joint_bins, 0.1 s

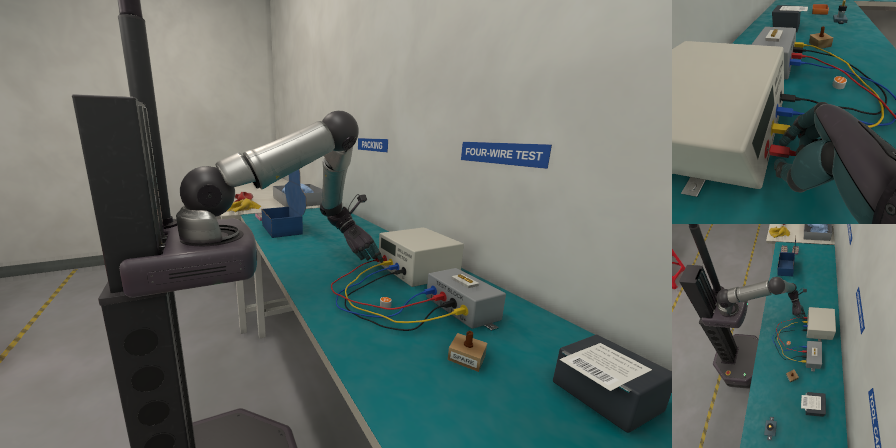R joints -1 67 42 94 84 -84 19, 577 111 42, 59 -8 -81, -13 -99 0, 6, tips 11 35 122, 15 69 125, 6 44 66, -10 42 59, -22 40 53. Torso joints 680. Base. Camera 45 -779 444, 38 89 -27, 92 -39 1

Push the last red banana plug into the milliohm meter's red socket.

127 127 128 131 129 127 130 24 128 128 128 128 127 128 128 127 130 128 129 127 128 127 128 128 128 128 128
